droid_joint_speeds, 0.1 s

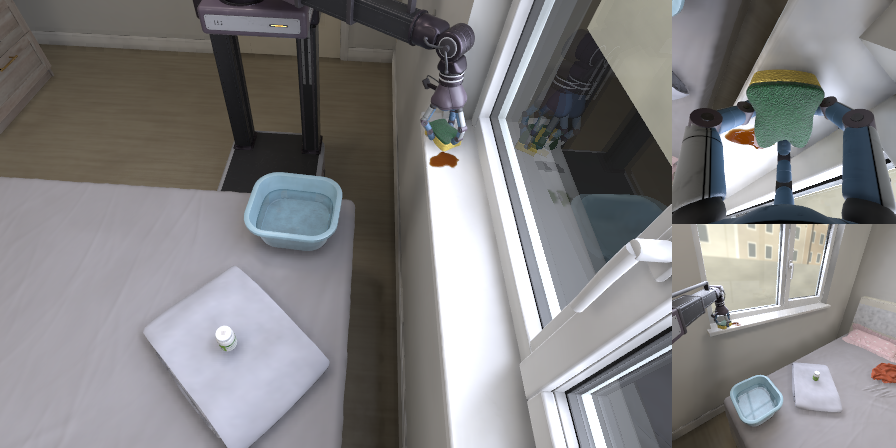R joints -54 160 160 -3 -80 -41, 529 645 467, 14 12 -98, -10 99 10, 55, tips 0 -35 146, 30 18 146, -31 18 146. Torso joints 714. Camera 1431 398 1198, -61 -3 -79, -7 100 2

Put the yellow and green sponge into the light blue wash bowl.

[0.04, -0.002, -0.002, 0.13, 0.02, -0.74, 0.71, 0.000, -0.010, 0.001, 0.000, 0.000, 0.000, 0.000, 0.000, 0.000, 0.000]
